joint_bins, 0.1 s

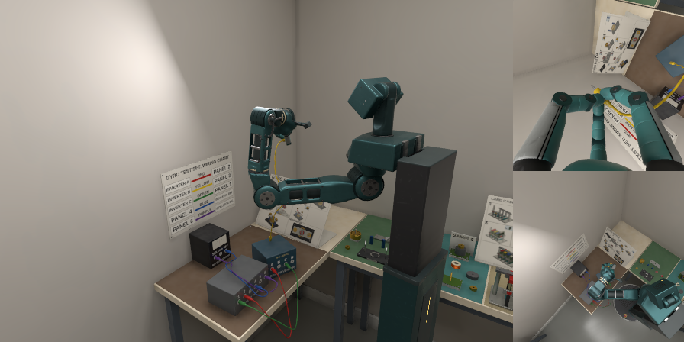R joints -50 80 107 -130 -93 -156, 386 67 594, 43 -62 -66, 23 78 -58, 0, tips 0 1 142, 10 6 150, -10 6 149. Torso joints 632. Base. Camera -456 961 867, 72 -62 -31, -67 -75 -4

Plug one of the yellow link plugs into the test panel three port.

120 128 145 132 128 129 41 128 128 128 128 128 128 128 128 128 128 128 128 128
